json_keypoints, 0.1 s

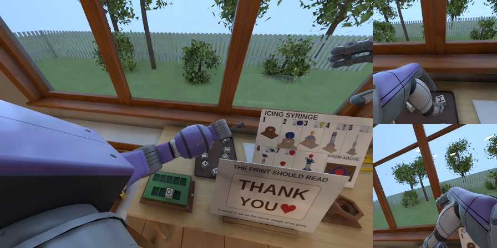R 427 -34 492, -11 85 -52, 89 32 33, 96, tips 15 -12 123, 21 106 124, 4 106 125, -13 107 122. L 601 167 70, 37 -33 -87, -66 -75 0, 19, tips 16 -23 124, 15 -71 126, 6 -43 74, -10 -40 66. Base. Camera 98 52 560, 60 46 -65, 61 -79 0
{"right": {"points": [440.2, -135.0, 554.9, 375.4, -52.0, 473.1, 478.6, -15.1, 511.1], "thumb": [15.0, -12.0, 123.1], "index": [21.1, 105.6, 124.2], "middle": [4.0, 106.3, 125.3], "ring": [-12.5, 106.7, 121.6]}, "left": {"points": [556.5, 205.8, 174.3, 588.5, 152.2, 70.0, 614.2, 181.5, 70.1], "thumb": [15.6, -22.9, 124.1], "index": [15.3, -70.8, 125.6], "middle": [6.1, -43.0, 73.9], "ring": [-10.0, -40.4, 66.0]}, "base": [0.0, 0.0, 0.000]}

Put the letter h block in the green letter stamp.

{"right": {"points": [440.8, -135.3, 554.5, 376.0, -52.3, 472.8, 479.2, -15.4, 510.7]}, "left": {"points": [573.6, 205.2, 152.3, 605.4, 151.2, 48.1, 631.3, 180.8, 48.0], "thumb": [16.0, -23.3, 124.1], "index": [15.2, -70.9, 125.1], "middle": [6.3, -43.0, 73.9], "ring": [-9.9, -40.4, 66.1]}, "base": [0.0, -0.2, 0.000]}
